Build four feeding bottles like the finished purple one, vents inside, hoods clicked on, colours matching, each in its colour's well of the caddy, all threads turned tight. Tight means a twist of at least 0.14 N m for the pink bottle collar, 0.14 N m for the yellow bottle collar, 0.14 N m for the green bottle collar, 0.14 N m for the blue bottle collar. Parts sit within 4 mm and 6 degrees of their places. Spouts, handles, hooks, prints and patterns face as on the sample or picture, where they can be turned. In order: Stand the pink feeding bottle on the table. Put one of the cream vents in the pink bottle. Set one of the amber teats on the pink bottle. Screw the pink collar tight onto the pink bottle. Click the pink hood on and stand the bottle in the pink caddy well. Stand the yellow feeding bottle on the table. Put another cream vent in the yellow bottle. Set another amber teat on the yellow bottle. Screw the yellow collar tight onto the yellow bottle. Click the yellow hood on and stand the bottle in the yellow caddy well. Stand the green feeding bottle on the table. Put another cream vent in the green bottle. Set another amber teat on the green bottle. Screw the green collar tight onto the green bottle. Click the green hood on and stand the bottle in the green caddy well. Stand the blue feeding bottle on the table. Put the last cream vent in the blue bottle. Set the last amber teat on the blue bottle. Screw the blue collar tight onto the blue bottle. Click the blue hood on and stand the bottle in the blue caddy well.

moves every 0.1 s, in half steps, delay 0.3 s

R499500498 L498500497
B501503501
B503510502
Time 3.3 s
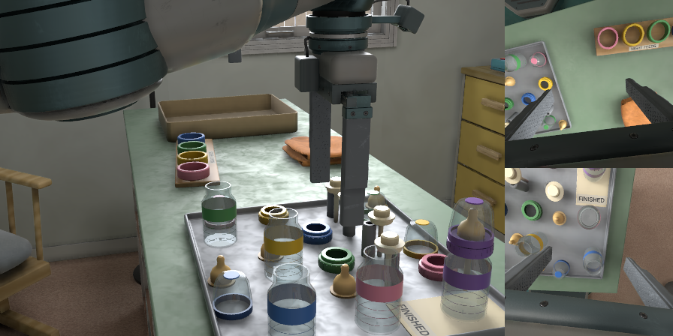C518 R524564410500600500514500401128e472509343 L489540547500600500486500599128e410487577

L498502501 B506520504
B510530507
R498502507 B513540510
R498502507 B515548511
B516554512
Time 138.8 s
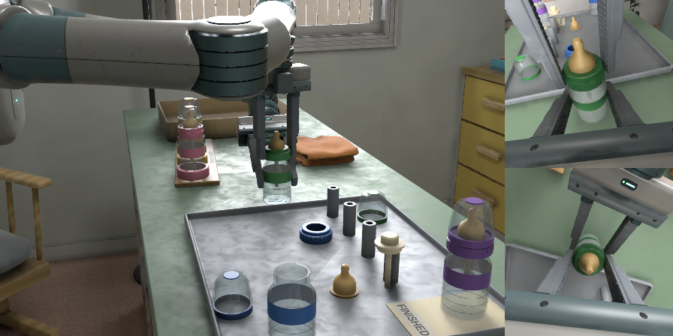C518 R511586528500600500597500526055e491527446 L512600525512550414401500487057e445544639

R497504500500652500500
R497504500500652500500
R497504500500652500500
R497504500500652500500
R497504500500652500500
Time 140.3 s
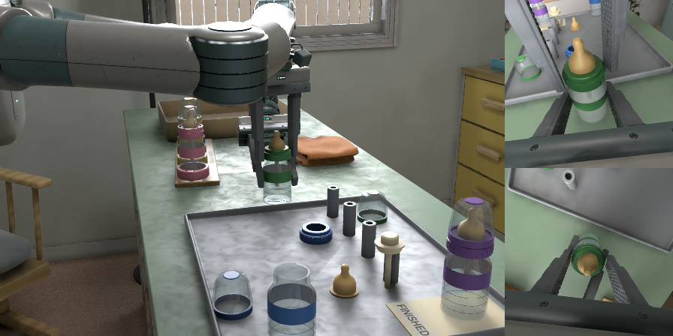C518 R511587528500600500407500462063e491529446 L512600525512549414401500487057e445544640

R497500500500410500500
R497500500500374500500e501488502
R497500500500358500500
R498500501500352500500
R498500501500350500500
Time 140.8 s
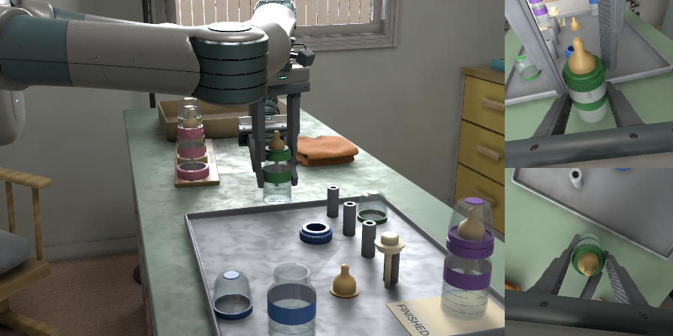C518 R511587528500600500418500443063e491529446 L512600525512550414401500487057e445544640

R498502501500350500500
R497502500500350500500e501494504
R497500500500350500500
R497500500499350498500
R497500500499350498500
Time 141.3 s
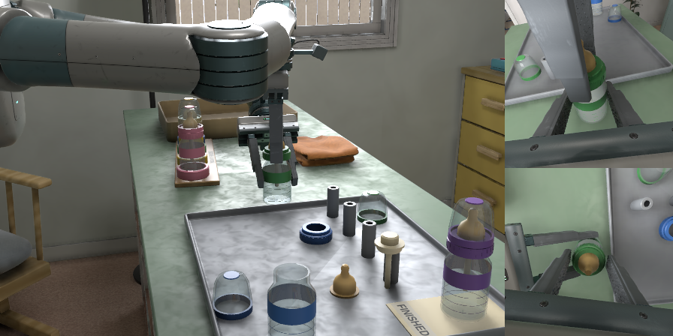C518 R511587528500600500495500400063e491529446 L512600525512550414401500487057e445544640

R498500501499350498500e502490506
R498500501498350501500
R498500501498350501500
R497500500498350501500
R497500500500350500500
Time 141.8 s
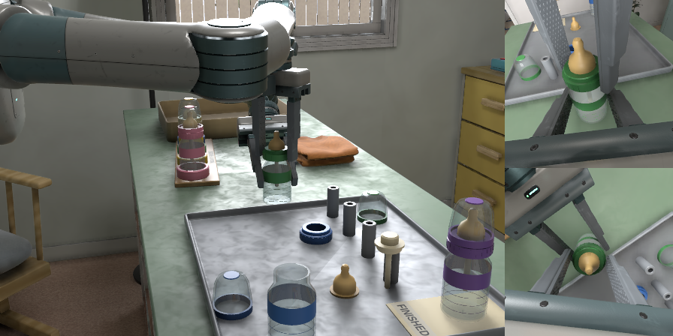C518 R511587528500600500588500453063e491528446 L512600525512550414401500487057e445544639

R497500500500350500500e500494500
R497502500500350500500
R498502501500350500500
R498502501500350500500
R498500501500350500500e502492506
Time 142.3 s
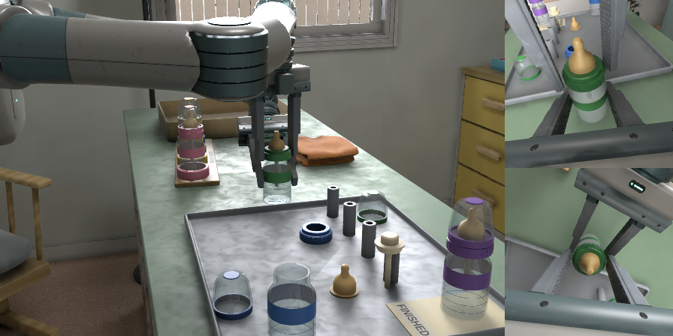C518 R511587528500600500585500552063e491528446 L512600525512550414401500487057e445544640

R497500500500358500500
R497500500500396500500
R497500500500440500500
hold
R498500501500492500489
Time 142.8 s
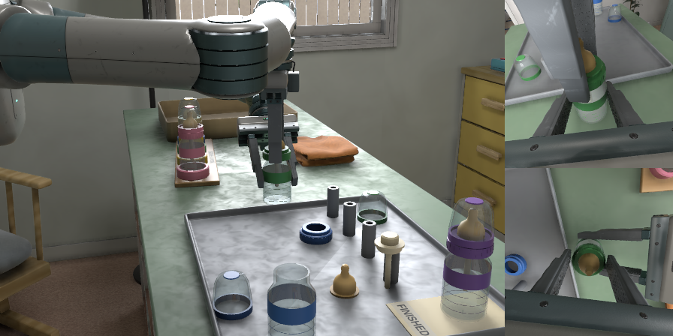C518 R511587528500600500501500600063e491527446 L512600525512550414401500487057e445544640

hold
hold
hold
hold
hold
R497500500500546500500
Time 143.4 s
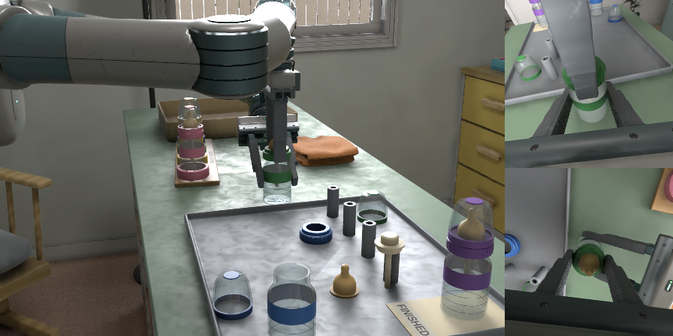C518 R511587528500600500484500599055e491527446 L512600525512549414401500486057e445544640

R497500500499592498500
R497500500500630497500e500494500
R498502501500644497500
R498502501500648500500
R497502500500650500500
R499502498500650500500e502496506
